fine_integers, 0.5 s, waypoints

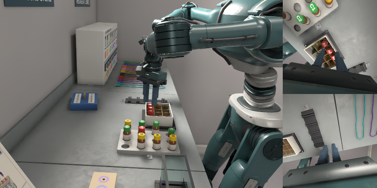R 344 -266 138, -1 0 -100, -1 -100 0, 13. L 381 24 89, 0 0 -100, 71 -70 0, 34. Base. Camera 414 942 426, 0 -95 -32, -100 -2 5
34441,-26594,13848,31374,-90,-111,1347,38076,2412,8879,28964,12111,-7,3352,0,0,0

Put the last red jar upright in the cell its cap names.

34437,-26591,13849,31370,-92,-112,1347,40523,19353,8610,29015,11994,-22,3352,4,3,0
